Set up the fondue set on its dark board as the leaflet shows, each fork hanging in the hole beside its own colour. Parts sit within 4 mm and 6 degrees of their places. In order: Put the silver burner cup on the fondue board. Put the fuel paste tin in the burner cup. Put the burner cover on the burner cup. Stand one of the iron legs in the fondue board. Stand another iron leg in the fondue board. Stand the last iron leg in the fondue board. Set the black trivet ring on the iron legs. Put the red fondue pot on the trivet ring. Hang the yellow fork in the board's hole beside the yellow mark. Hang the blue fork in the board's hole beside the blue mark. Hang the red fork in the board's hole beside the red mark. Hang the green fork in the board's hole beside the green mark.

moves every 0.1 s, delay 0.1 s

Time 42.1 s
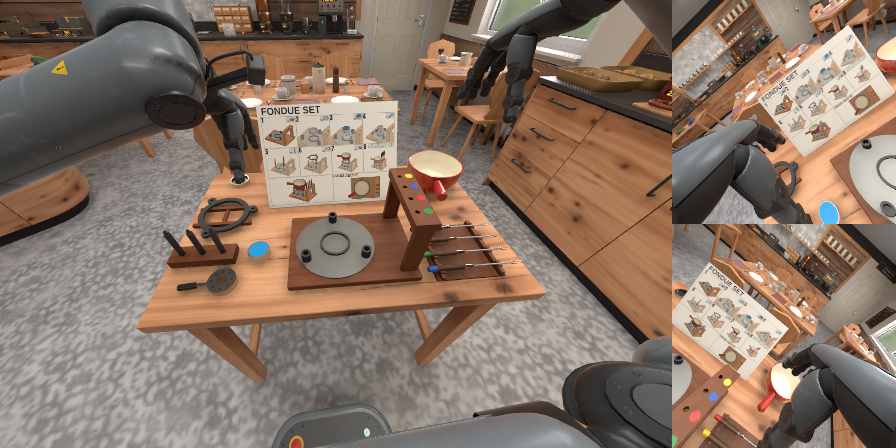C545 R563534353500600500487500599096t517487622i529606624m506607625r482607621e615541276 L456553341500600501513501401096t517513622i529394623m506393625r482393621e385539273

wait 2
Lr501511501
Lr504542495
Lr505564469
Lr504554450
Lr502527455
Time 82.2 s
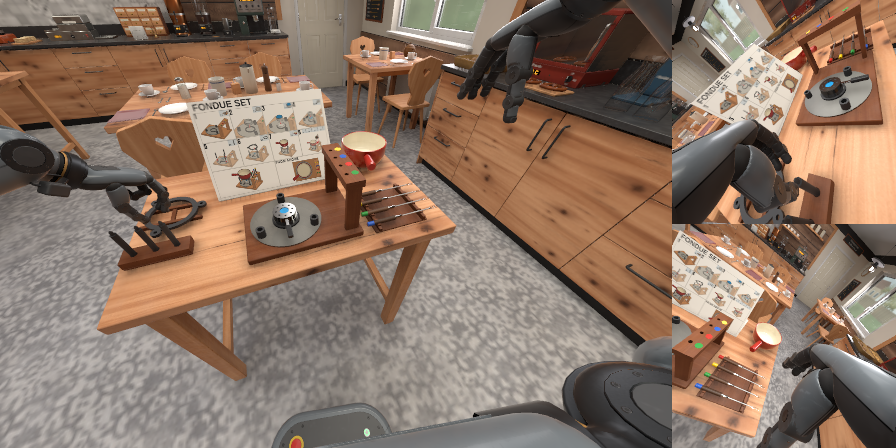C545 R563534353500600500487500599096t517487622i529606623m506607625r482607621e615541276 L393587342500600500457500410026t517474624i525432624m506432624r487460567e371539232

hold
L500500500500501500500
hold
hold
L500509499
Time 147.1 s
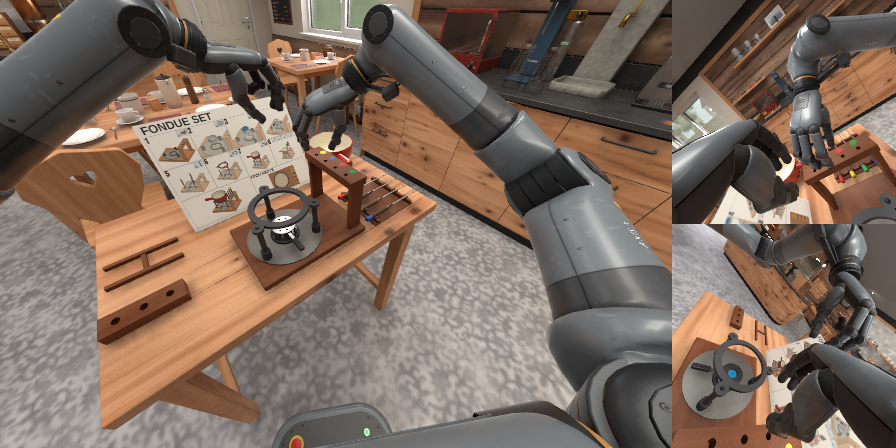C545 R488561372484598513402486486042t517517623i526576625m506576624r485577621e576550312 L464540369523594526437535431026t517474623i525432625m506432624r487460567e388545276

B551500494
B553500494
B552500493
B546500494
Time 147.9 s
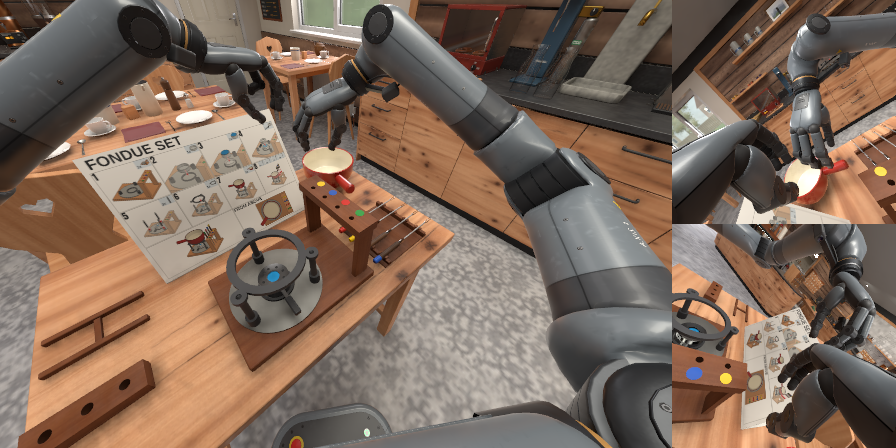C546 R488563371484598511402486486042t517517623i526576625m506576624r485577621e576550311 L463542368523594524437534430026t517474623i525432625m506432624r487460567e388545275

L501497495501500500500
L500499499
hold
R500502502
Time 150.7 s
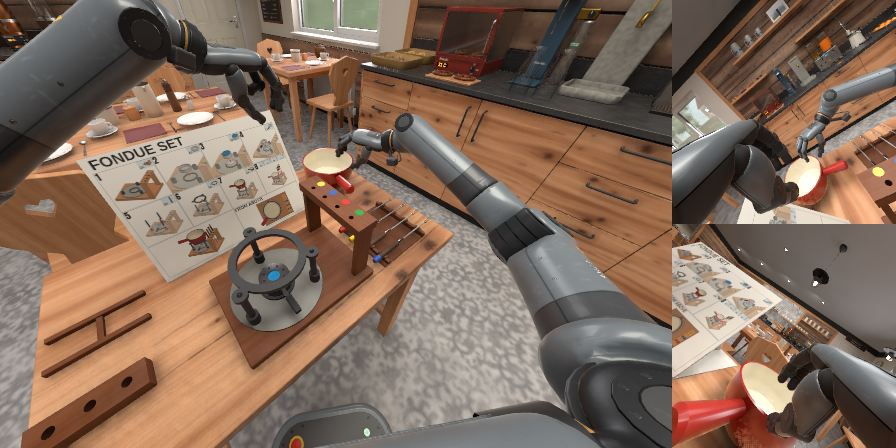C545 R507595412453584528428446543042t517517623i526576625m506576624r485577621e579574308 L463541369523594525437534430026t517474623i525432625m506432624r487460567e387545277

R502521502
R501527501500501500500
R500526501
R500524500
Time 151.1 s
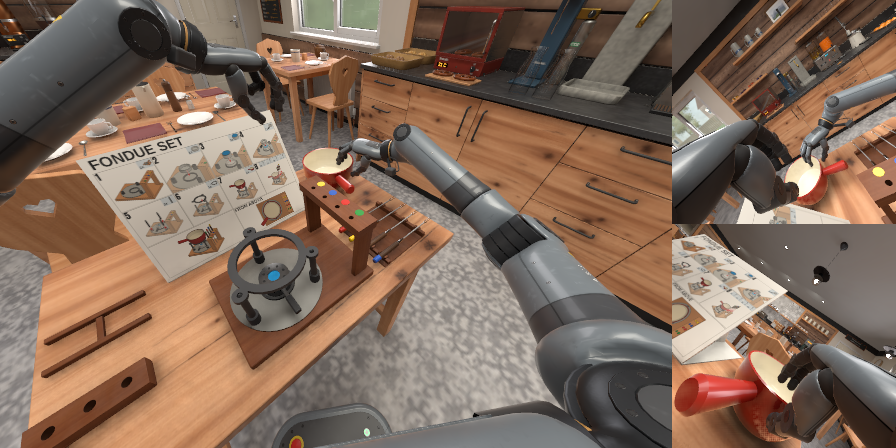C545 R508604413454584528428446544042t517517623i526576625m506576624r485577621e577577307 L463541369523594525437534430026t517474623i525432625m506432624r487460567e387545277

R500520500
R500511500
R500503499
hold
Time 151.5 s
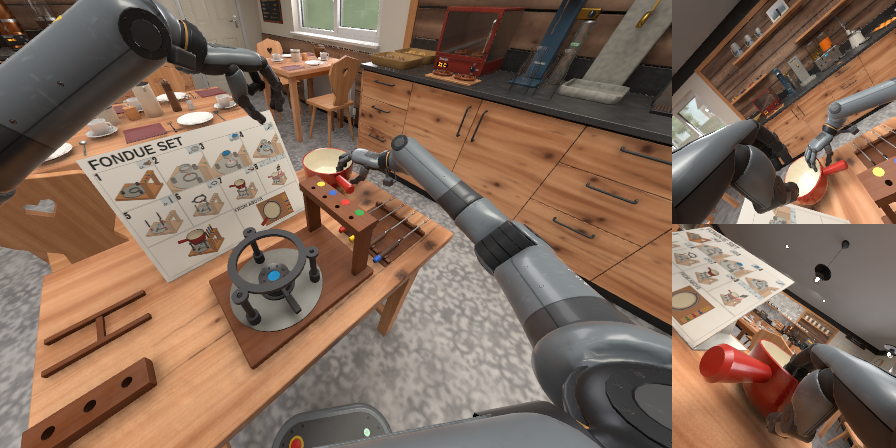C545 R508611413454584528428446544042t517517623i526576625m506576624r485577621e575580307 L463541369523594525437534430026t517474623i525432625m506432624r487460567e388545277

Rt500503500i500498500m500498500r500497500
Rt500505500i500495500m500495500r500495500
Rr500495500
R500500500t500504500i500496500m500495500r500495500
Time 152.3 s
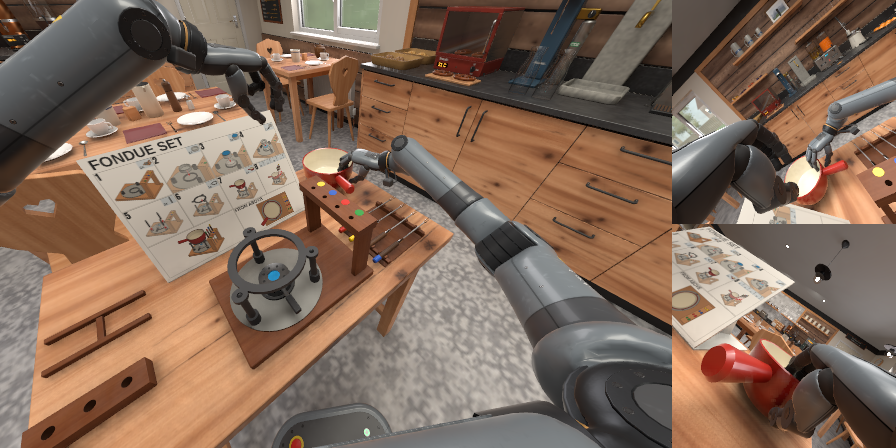C545 R508611413454584528428446544027t517524624i525568625m506568624r486567621e575580307 L463541369523594525437534430026t517474623i525432625m506432624r487460567e388545277

Rt500504500i500496500r501494500
Rt500504500i500495500m500495500r501494500
Rt500504500i500495500m500495500r501494500
Rt500504500i500495500m500495500r501494500
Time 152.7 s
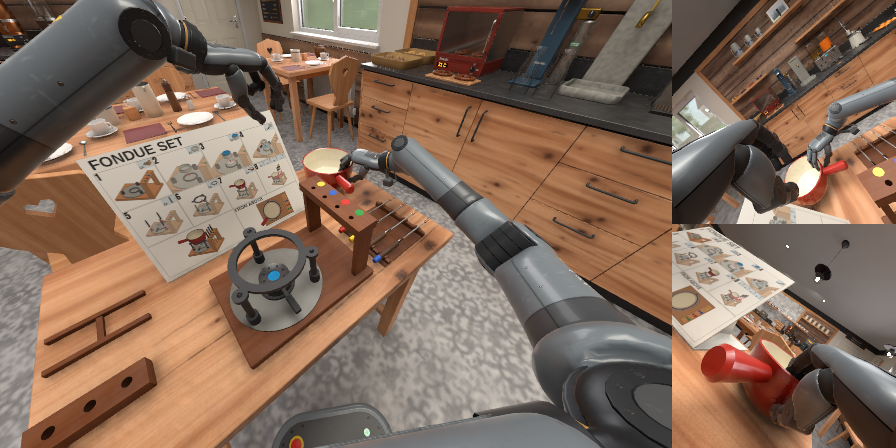C545 R508611413454584528428446544018t517529624i525563625m506562624r486560621e575580307 L463541369523594525437534430026t517474623i525432625m506432624r487460567e388545277

Rt500505500i500495500m500495500r501494500
Rt499500500i500495500m500495500r501494500
Rt500499500i500495500m500495500r500499499
Ri500500499m500495500
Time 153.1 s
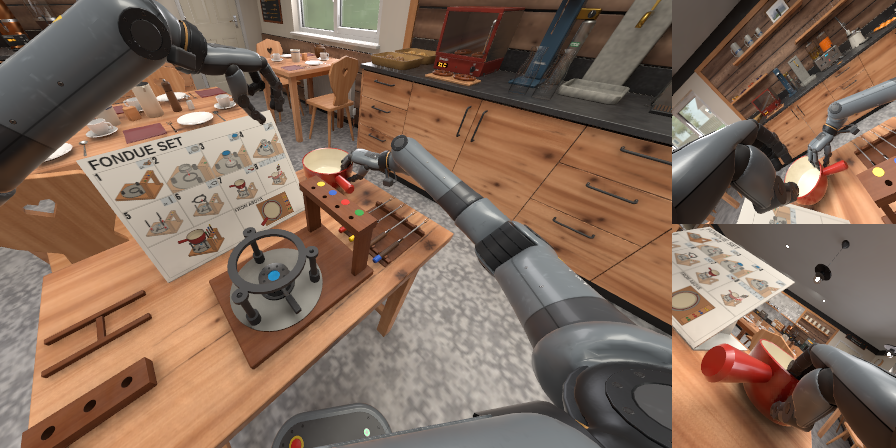C545 R508611413454584528428446544011t517530624i525558625m506556625r487555622e575580307 L463541369523594525437534430026t517474623i525432625m506432624r487460567e388546277

Rt501509498i500496499m500499499r500497498
Rt502524492i499489495m500496497
Rt504536484i498482492m500493495r500495498
Rt505538481i498480491m500491495r501493497
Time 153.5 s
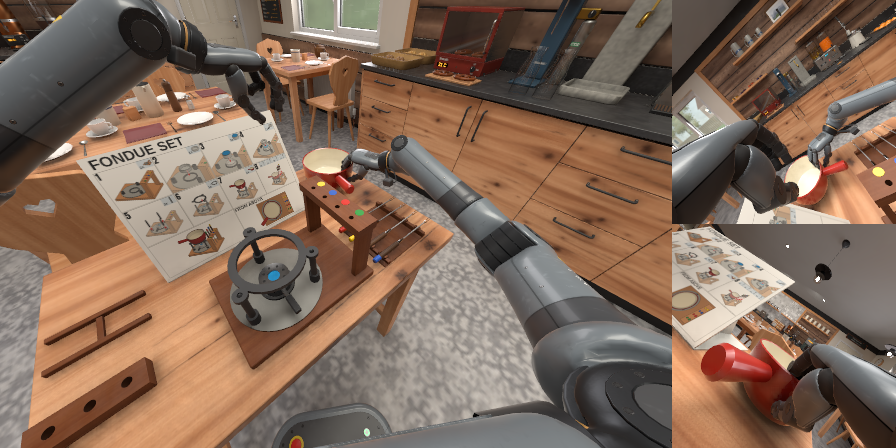C545 R508611413454584528428446544005t517533623i524555623m506553623r487555621e575580307 L463541369523594525437534430026t517474623i525432625m506432624r487460567e387545277

Ri499483493
R500498500501500501500
hold
R500498500i499484492
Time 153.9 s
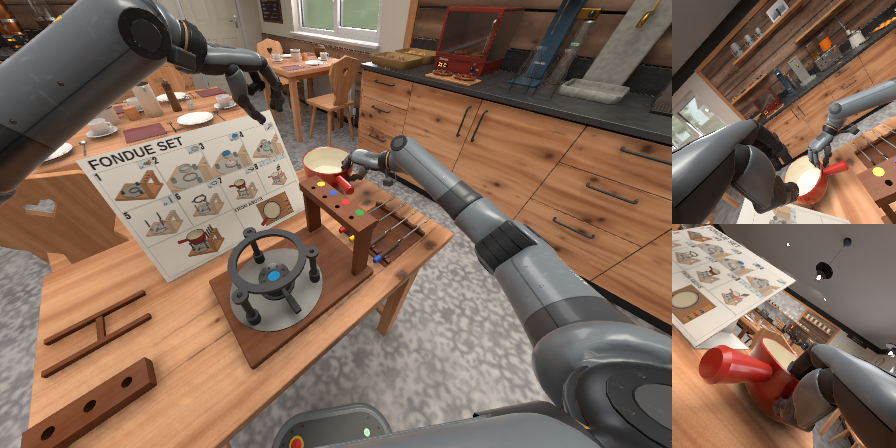C545 R508611413455585528428447544002t516534623i524553623m506553623r487555621e575580307 L463541369523594525437534430026t517474623i525432625m506432624r487460567e388545276

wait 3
R501497499
R501496499
hold
hold
R500485499e506494501
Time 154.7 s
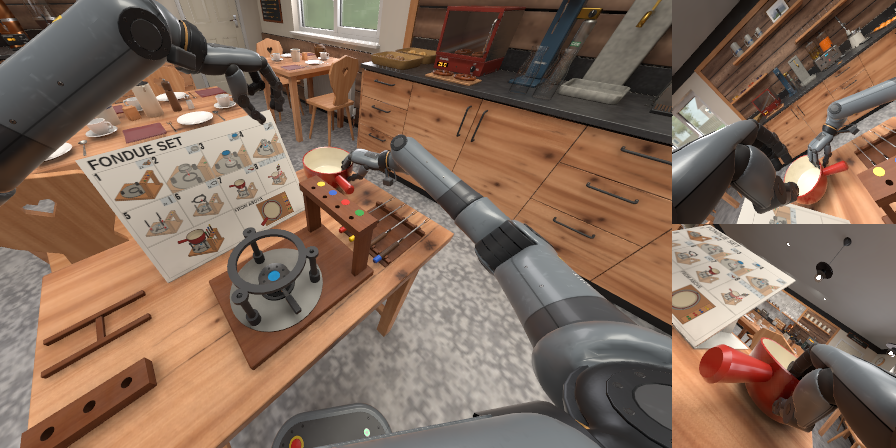C545 R508611413455585527428447544002t516534623i524553623m506553623r487555621e575580307 L463541368523594525437534430026t517474623i525432625m506432624r487460567e388545276

R500471499
R500455498
R500447496502501502500
R500441492502503503500
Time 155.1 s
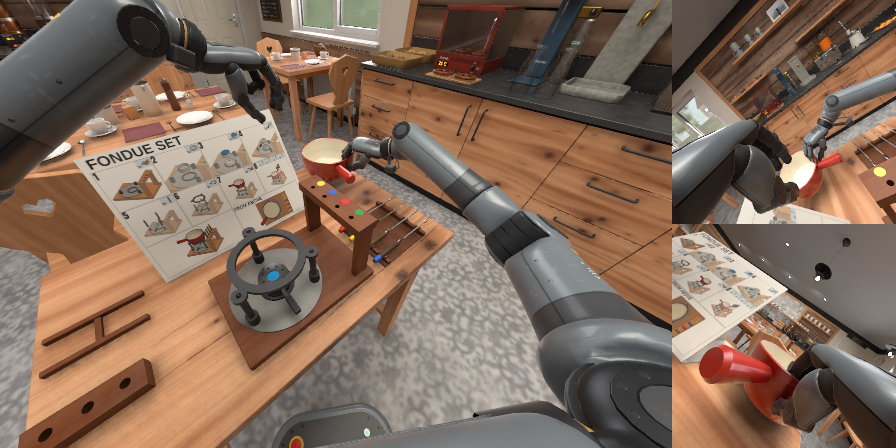C545 R508599412455585527428448545003t516533623i524553623m506552623r487555621e578575307 L463541368523594525437534430026t517474623i525432625m506432624r487460567e388545276

R499441489502505503500e521480496
R499444486502508502500i499485493r501493497e524478493
R498447481501512502500e525479491
R496451476501515502500e525481488
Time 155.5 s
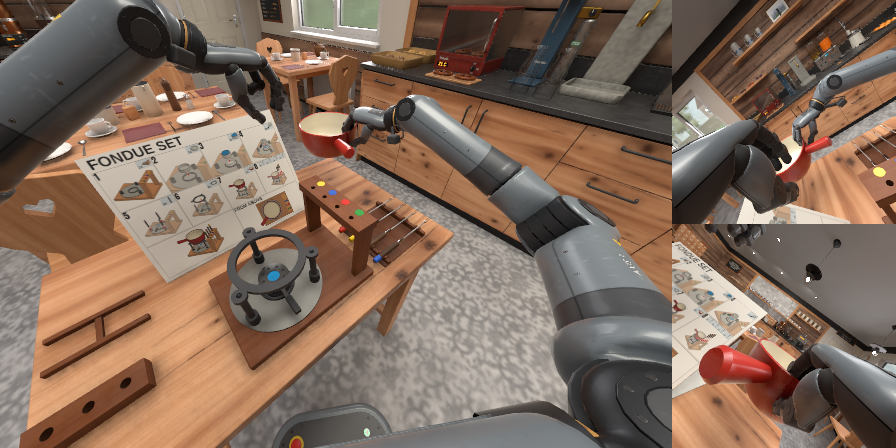C545 R508576408459585532432447551003t516534623i524553623m506552623r487555621e586566306 L463541368523594525437534430026t517474623i525432625m506432624r487460567e388545276

R495457472501516502500
R494463470502517503500
R494469471502518503500
R494474471502518502500
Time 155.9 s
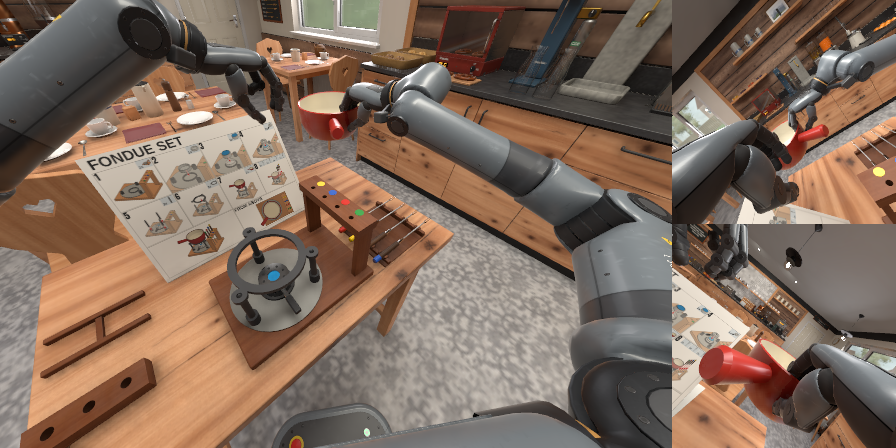C545 R505560397468585542447447567003t516534623i524553623m506552623r487555621e595559301 L463541368523594525437534430026t517474623i525432625m506432624r487460567e388545276

R495478472502518502500
R495482472502518502500
R495483472502519501500
R495485473502518501500
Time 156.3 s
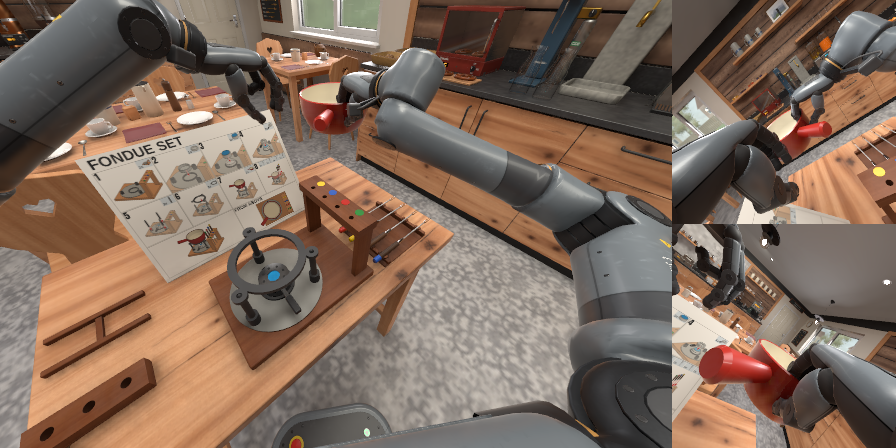C545 R503552386480585549468447578003t516534623i524553623m506552623r487555621e595560301 L463541368523594525437534430026t517474623i525432625m506432624r487460567e388545276

R496487475502516501500
R497490480501513501500
R498492486501509501500
R499495493502505500500
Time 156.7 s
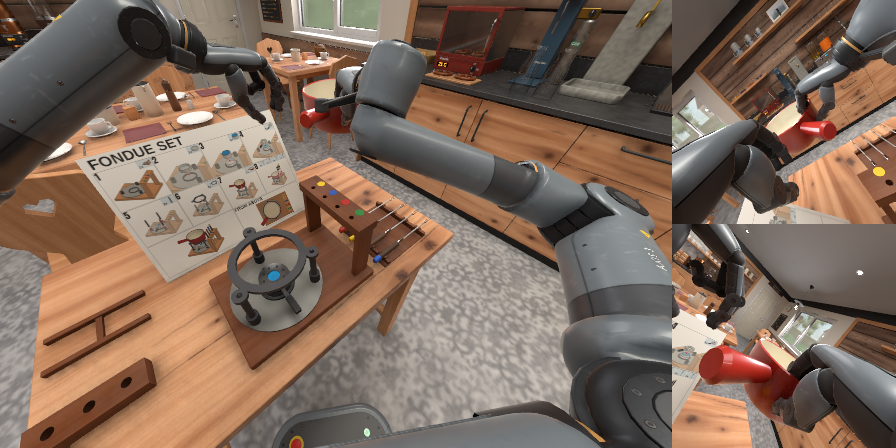C545 R502548377490585552486447583003t516533623i524553623m506552623r487555621e590559305 L463541368523594525437534430026t517474623i525432625m506432624r487460567e388545276

hold
Rt507537482i499486494m500491495r501492497
R500496498503500500500
hold
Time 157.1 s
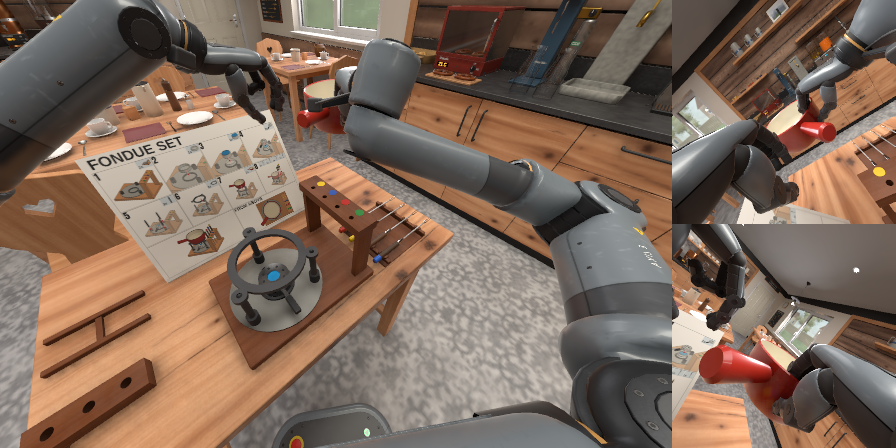C545 R502548376492585552488447584003t516534623i524553623m506552623r487555621e588559306 L463541368523594525437534430026t517474623i525432625m506432624r487460567e388545276

hold
hold
R501496498504500500500
B497500503
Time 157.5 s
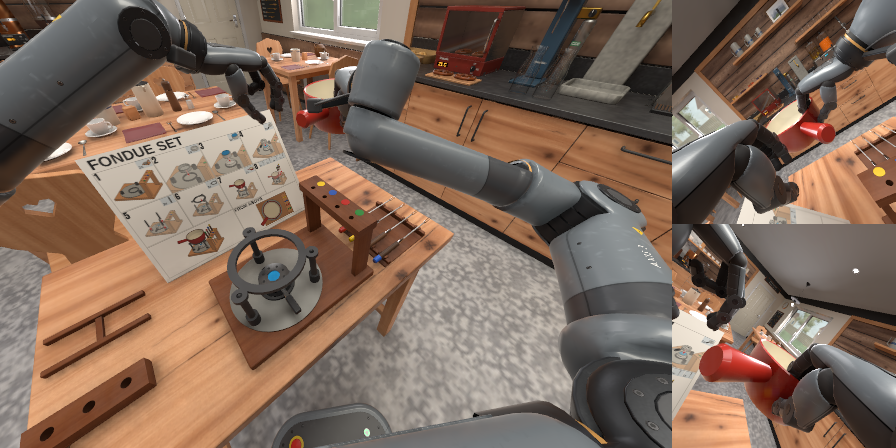C545 R502548376492584553488446583003t517533623i524554623m506552623r487554621e588559306 L463541368523594525437534430026t517474623i525432625m506432624r487460567e388545276

B488500510
R500495496 B475500522
R498493493 L499496494 B463499534
L498495491 B453498544
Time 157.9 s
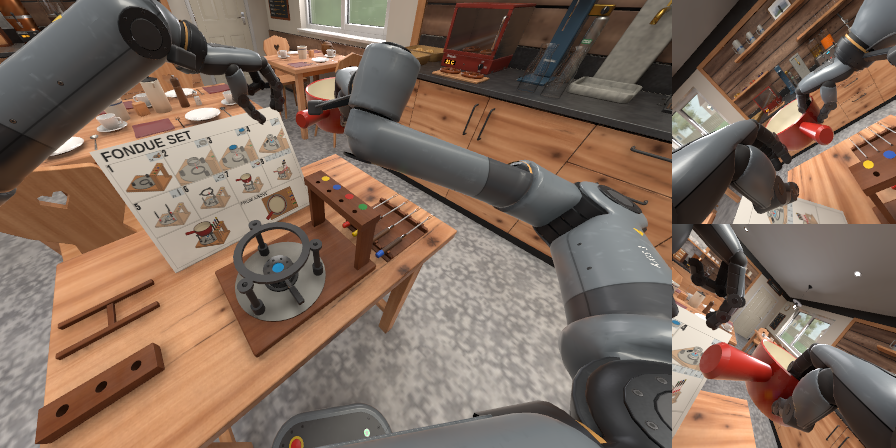C546 R502549376492584553488446583003t517533623i524554623m506552623r487553621e589559304 L463542368523594524437533430026t517474623i525432625m506432624r487460567e388545278

B446497550
L499497495 B440497552
R501496498 B437497553
B438497552
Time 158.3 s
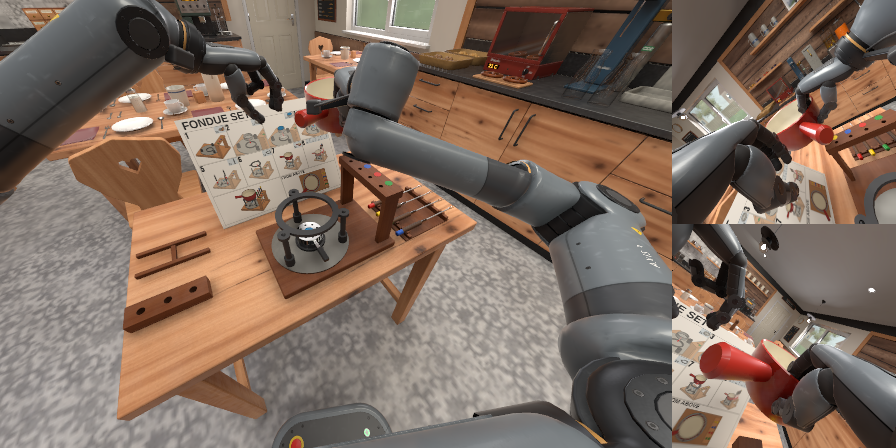C545 R502548376492584554487446583003t517533623i524554623m506552623r487553621e590559308 L463541368523594525437534430026t517474623i525432625m506432624r487460567e389545282

B441497550
B448497545
B457498536
R503498501 B467499526
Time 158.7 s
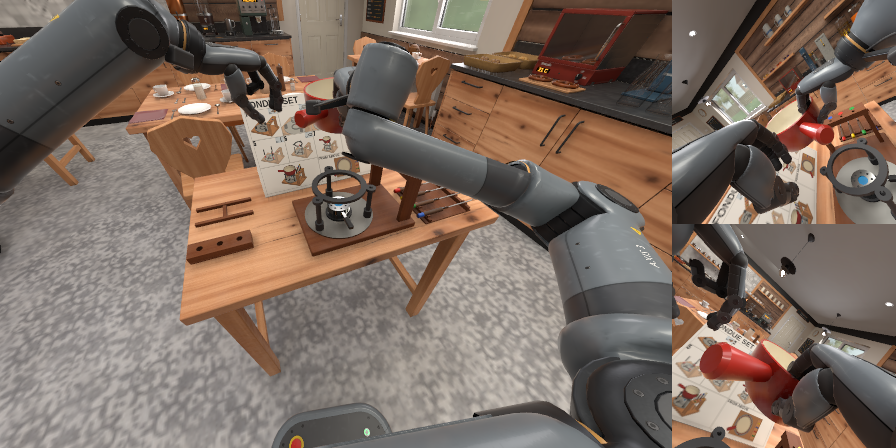C545 R501547376492584554487445583003t517533623i524554623m506552623r487553621e589560308 L463541369523594526437535431026t517474623i525432625m506432624r487460567e388546281

B479499514
R504498501 L504501502 B492499505
hold
hold
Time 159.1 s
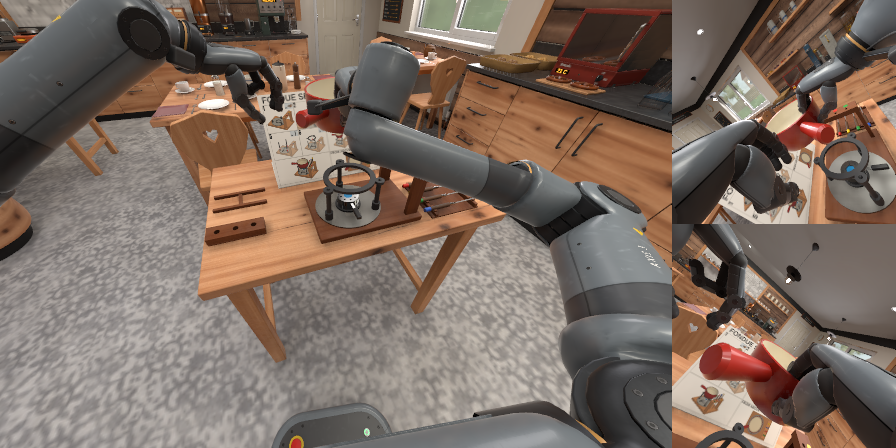C545 R502547376492584554488445583003t517533623i524554623m506552623r487553621e588560306 L463541369523594526437535431026t517475623i525432625m506432624r487460567e387546277

hold
hold
hold
hold
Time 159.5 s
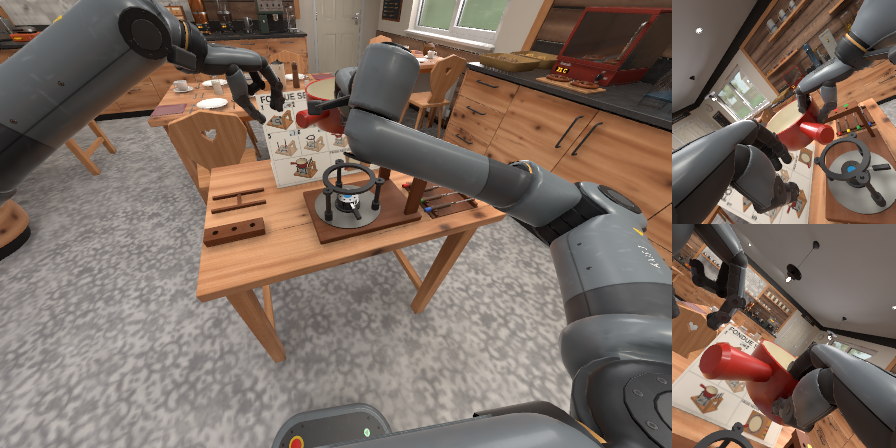C545 R502548376492584554487446583003t517533623i524554623m506552623r487553621e588560306 L463541369523594525437534430026t517475623i525432625m506432624r487460567e388545277

hold
R500505493502503500500 B500500500
R500514487503506500500
R499524481503510501500
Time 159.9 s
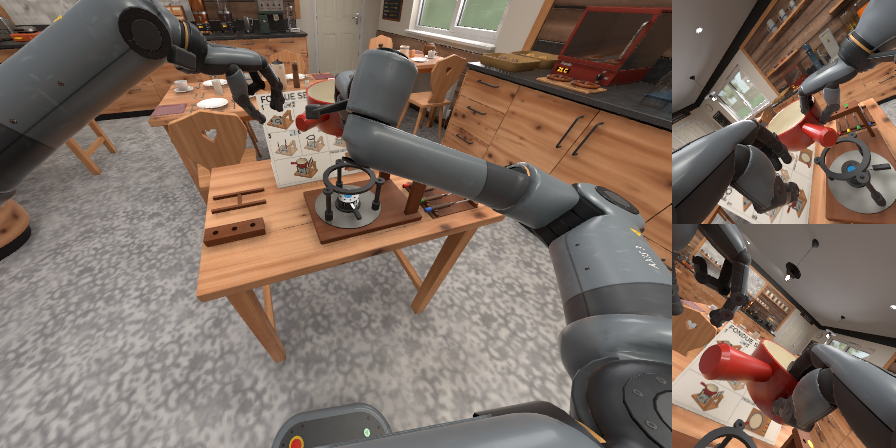C545 R502551374494584554490446583003t517534623i524554623m506552623r487553621e588560305 L463541368523594525437534430026t517475623i525432625m506432624r487460567e388545276

R499529478502512501500
R499532478502513500500e492514502
R499529479503512500500e489511503
R500522483502510500500e492510502
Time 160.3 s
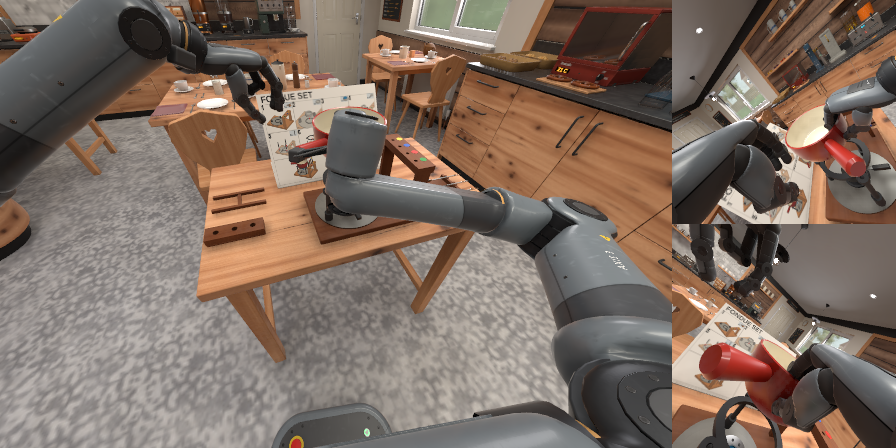C545 R502565366503584554505445584003t517533623i524554623m506552623r487553621e585566306 L463541369523594525437534430026t517475623i525432625m506432624r487460567e388545276

R500514487502507500500
R500505493
hold
hold
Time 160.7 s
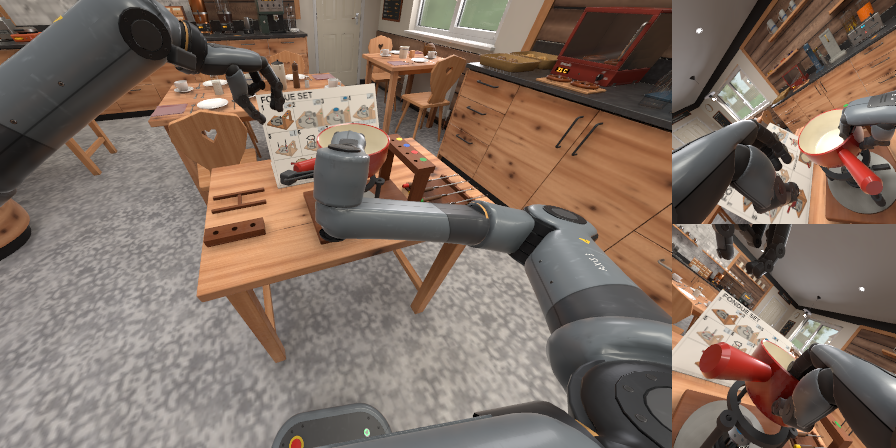C545 R502572362507584554512446583003t517533623i524554623m506552623r487553621e583570307 L463541369523594525437534430026t517475623i525432625m506432624r487460567e388545276

Rt505537481i499486494
hold
hold
hold
hold
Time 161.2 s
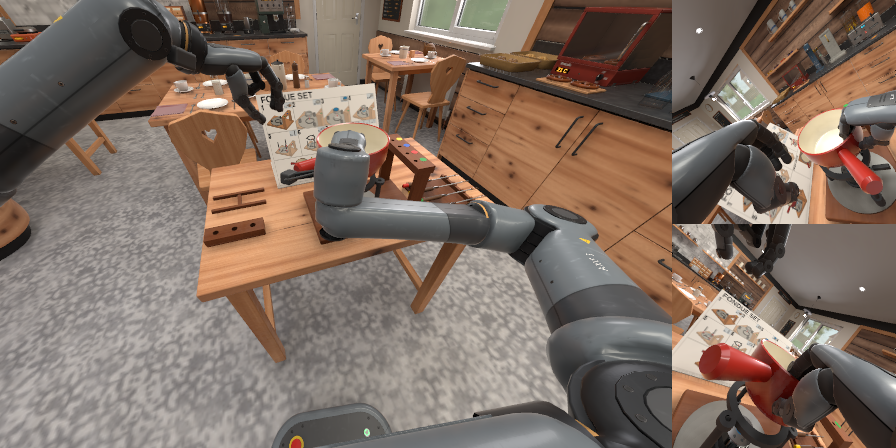C545 R502571362507584554512446583003t517534623i524554623m506552623r487553621e583570307 L463541369523594525437534430026t517475623i525432625m506432624r487460567e388545276

R500496497503500499500
hold
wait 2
R500501498501499500500
R500505497501497501500
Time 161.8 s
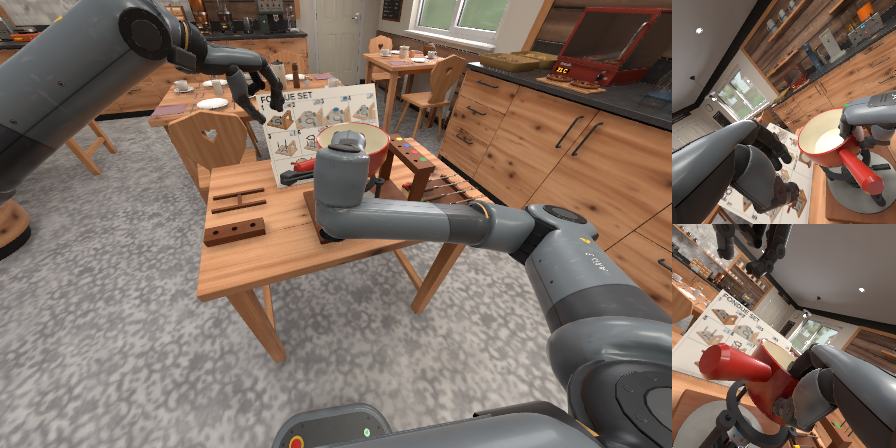C545 R502572362507584554512446583003t517534623i524554623m506552623r487553621e583570307 L463541369523594525437534430026t517475623i525432625m506432624r487460567e388545276

R501506497501496502500
R501504498
R500501498502499500500
R499497498502499500500
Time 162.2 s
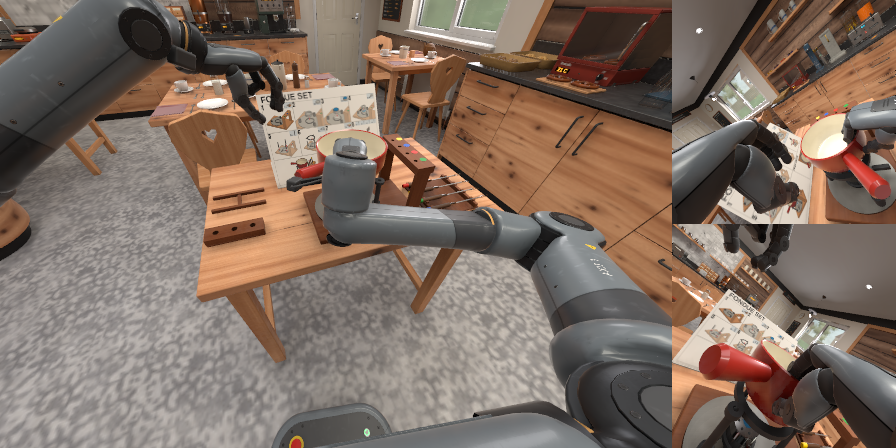C545 R502576362503585552510447585003t517534623i524554623m506552623r487553621e585572305 L463541369523594525437534430026t517475623i525432625m506432624r487460567e387545276

hold
hold
hold
R499498498
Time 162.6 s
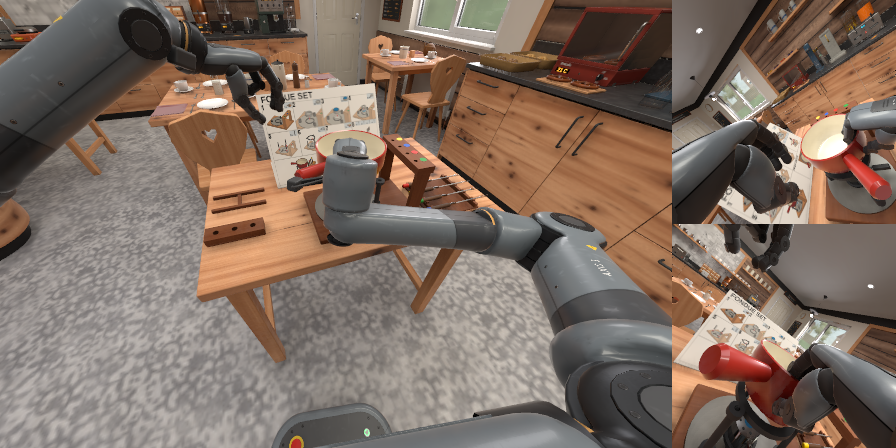C545 R502575362503585552509448585003t517534623i524554623m506552623r487553621e586572304 L463541369523594525437534430026t517475623i525432625m506432624r487460567e388545276

R498501497
R498503497
R499503498
R500501498
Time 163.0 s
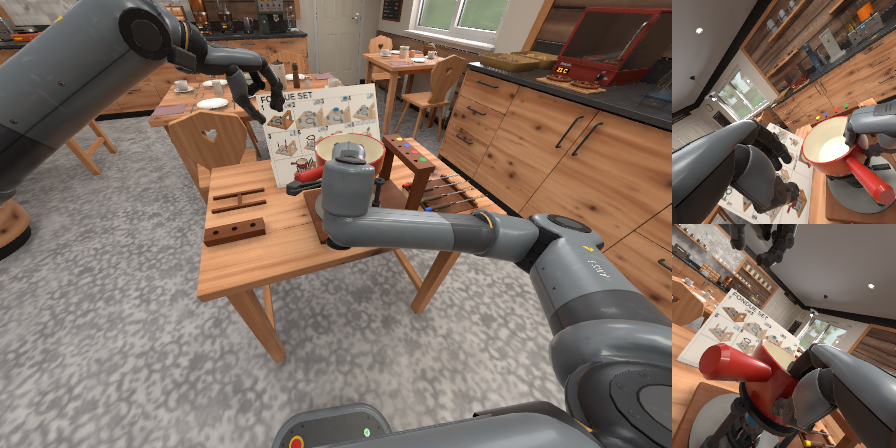C545 R502578361503585552509448585003t517534623i524554623m506552623r487553621e585573304 L463541369523594525437534430026t517475623i525432625m506432624r487460567e388545276

R500500498
R500499498
hold
hold
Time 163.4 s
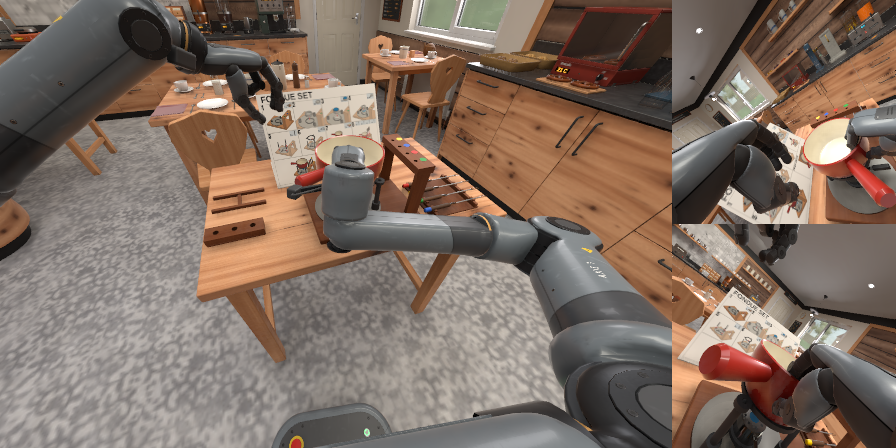C545 R502579362503585552509448585003t517534623i524554623m506552623r487553621e585574304 L463541369523594525437534430026t517475623i525432625m506432624r487460567e388545276

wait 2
R500498499500500500500t502520493i500493498m500495497r500496498
Rt500499500i500499500m500499500r500499500
R500498498i500501500m500501500r500501500
Rt500499500i500502500m500502500r500502500
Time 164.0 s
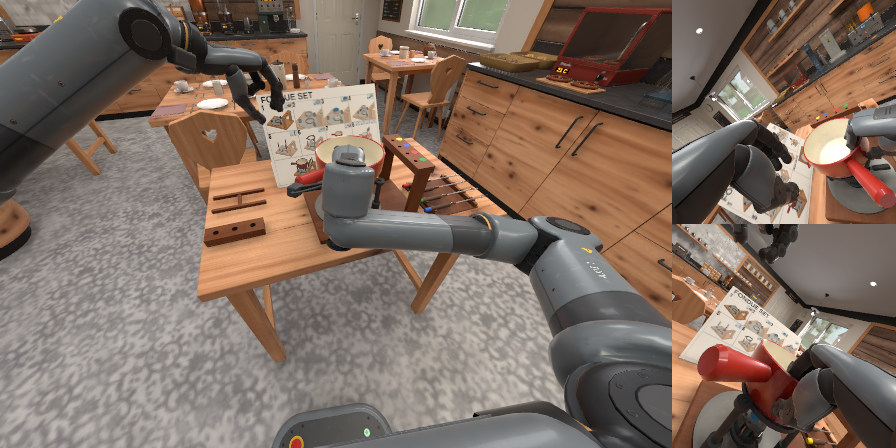C545 R502579362502586551509449585005t517531623i524554624m506552623r487553621e585574304 L463541369523594525437534430026t517475623i525432625m506432624r487460567e388546276

Rt500500499i500503500m500503500r500503500
Rt500499499i500503500m500503500r500503500
Rt500494499i501510500m500511500r499508499
Rt500489501i501515501m500517501r499513500
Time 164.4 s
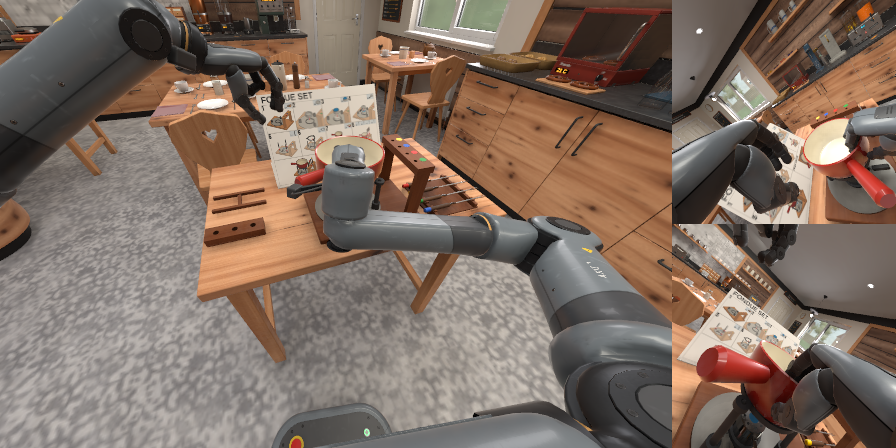C545 R502579362502585552509448585010t517530623i524558624m506555623r487557621e585574304 L463541369523594525437534430026t517475623i525432625m506432624r487460567e388546277

Rt500490501i501514501r499511500
Ri501509501m500511501r499511500
Rt500498500r499508500
Ri500502500
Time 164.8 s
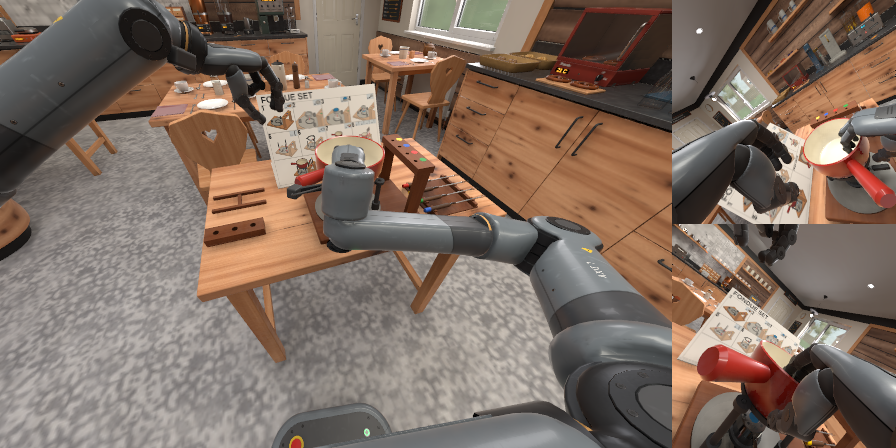C545 R502579362503585552509448585036t517520624i526573625m506572624r485570621e585574304 L463541369523594525437534430026t517475623i525432625m506432624r487460567e388546277

hold
hold
R500500500
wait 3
R500500500
R500501501
hold
hold
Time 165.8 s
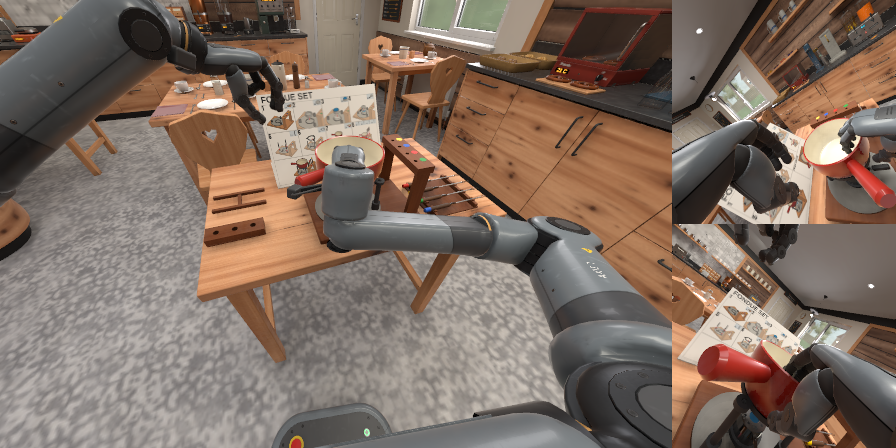C545 R502579362503585552509448585038t517519623i526574625m506574625r485574621e586574304 L463541369523594525437534430026t517475623i525432625m506432624r487460567e388546277

hold
R500489499
R500478499e497489505
R500468500e496484507
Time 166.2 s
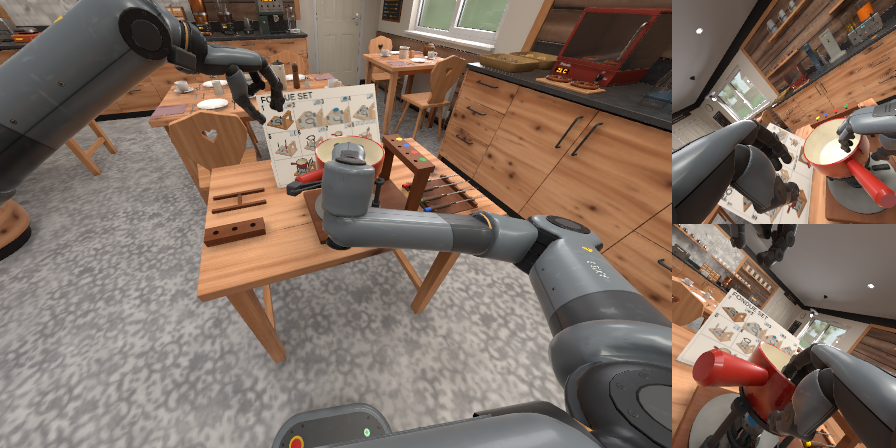C545 R501576362503585552509448585038t517519623i526574625m506574625r485574621e585574304 L463541369523594525437534430026t517475623i525432625m506432624r487460567e387546277

R500464500e493483508
R500469499
R500478499
R500488500
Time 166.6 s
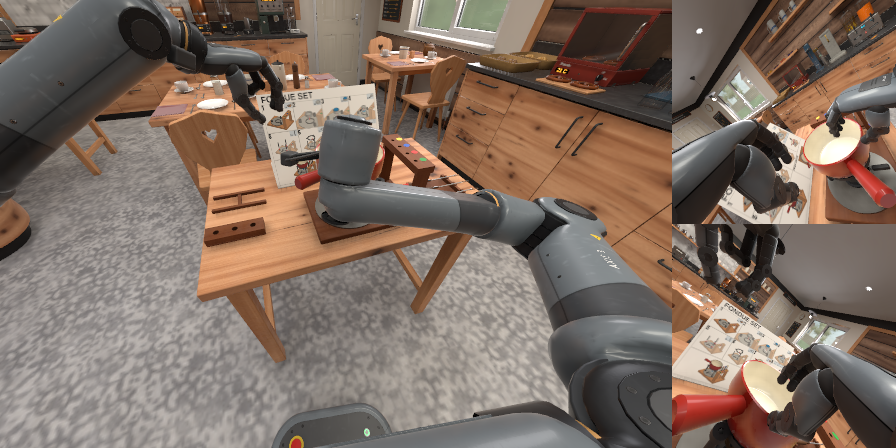C545 R502563362503585552509448585038t517519623i526574625m506574625r485574621e583567307 L463541369523594525437534430026t517475623i525432625m506432624r487460567e388545277

hold
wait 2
Rt500499500i500502500m500501500
Rt500492501i501510502m500506501r500494498
Rt500481502i502519502m500516502r501481487
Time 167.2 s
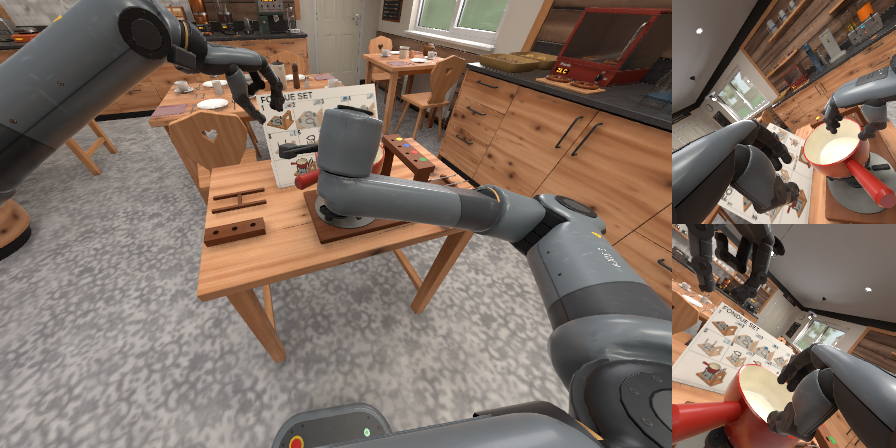C545 R502561362503585552509448585039t517519623i526575625m506574625r485574621e583566308 L463541369523594525437534430026t517475623i525432625m506432624r487460567e388545277

Rt500474500i503527499m500526501r502466464
Rt501475497m500527499r502472455
Ri501514497r501485463
hold
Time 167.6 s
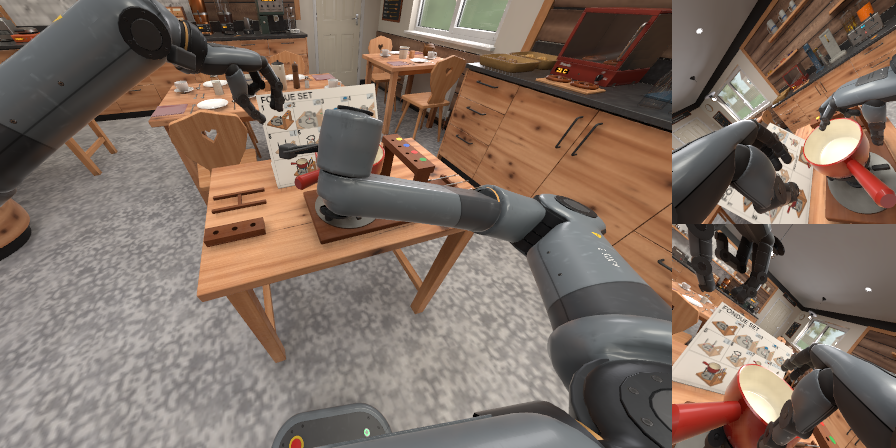C545 R502561362503585552509448585093t517492623i529602625m506602626r487540582e583566308 L463541369523594525437534430026t517475623i525432625m506432624r487460567e388545277

Rt500497499r500499493
Rr500501495
hold
hold
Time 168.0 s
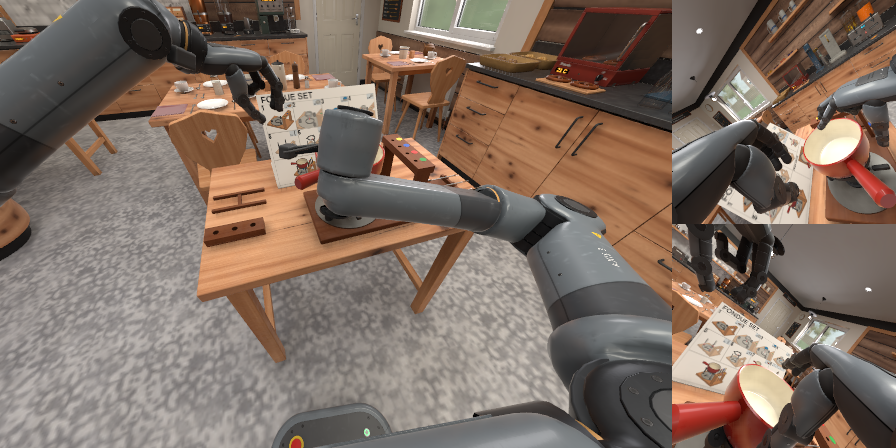C545 R502561362503585552509448585096t517487622i529604624m506607625r487540568e583566308 L463541369523594525437534430026t517475623i525432625m506432624r487460567e388545277

hold
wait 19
R507494504499499499500t500511502i500495501m500495500
R516489509497496499500t500517502i499490501m500490500
R529492516494493498500t500517501i499490500m500488500
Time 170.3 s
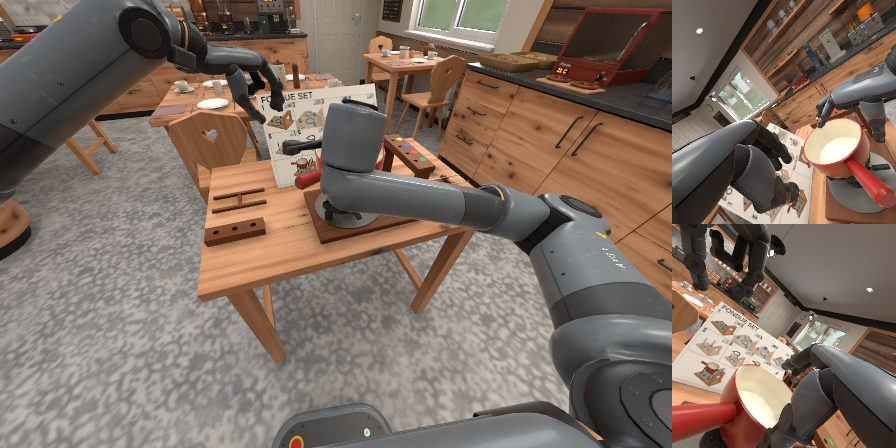C545 R504559363503586551507449586094t517492623i529601625m506604625r487540567e584566308 L463541369523594525437534430026t517475623i525432625m506432624r487460567e388545277

R540498522492491497500t500512500i499492499m500488500
R546502525491490496500t500510500i499493499m500488500e536492475
R546505526490489496500t499513500i499489500m500488500e532490475
R546506526490489497500t499516500i499489500m500488500e526491477
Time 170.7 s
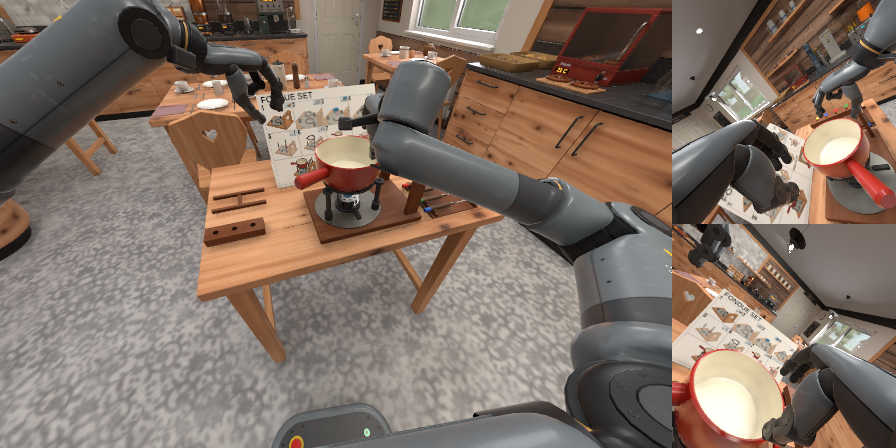C545 R521559373501592540492460591064t517509624i527589625m506589625r487540567e597563299 L463541369523594525437534430026t517475623i525432625m506432624r487460567e387546277

R545506525491490497500i499489500m500488500e520491481
R545506526491490496500t500509500i499489500m500488500
R546508526491489496500t500502500i499488500m500488500
R545511526491489497500t500502500i499494500m500495500
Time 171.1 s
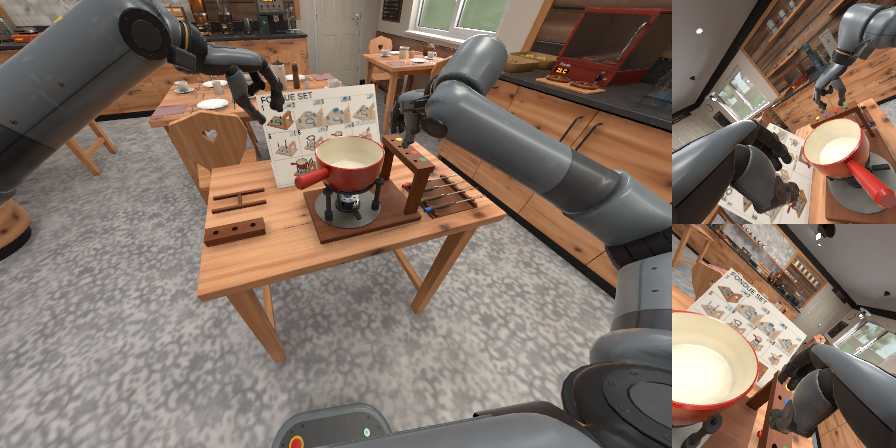C545 R541563384501597526475475594035t516523624i526575625m506574625r487540567e606560291 L463541369523594525437534430026t517475623i525432625m506432624r487460567e387546277

R543514525491490497500t500502500i499494500m500495500
R541520524492490496500t501508498i500496499m500496499r500500499
R538526523492491496500t500501500i500497500m500498500r500499500
R534533520493492497500t501507499i500496499m500497499r500500499
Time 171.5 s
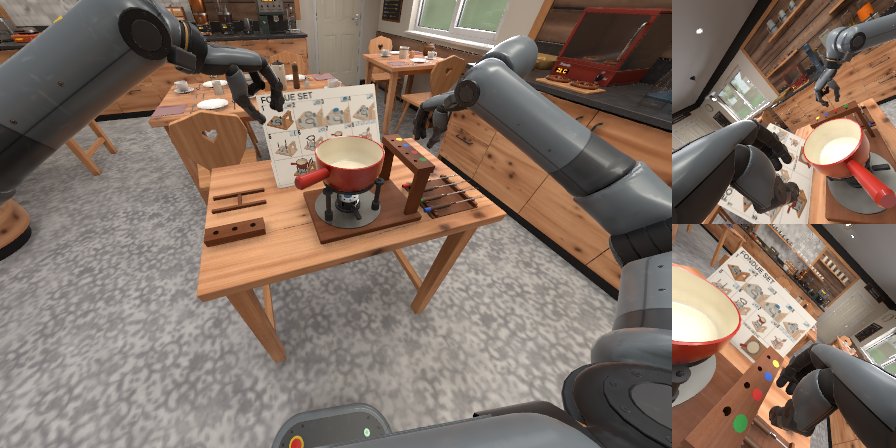C545 R560570394503599513460489591024t517527623i525568625m506567624r487540567e606558291 L463541369523594525437534430026t517475623i525432625m506432624r487460567e387546277

R530538517494493497500t500498500i500501500m500501500r500500501
R523544513496494497500t500498500i500501500
R515547509497496498500
R509548505
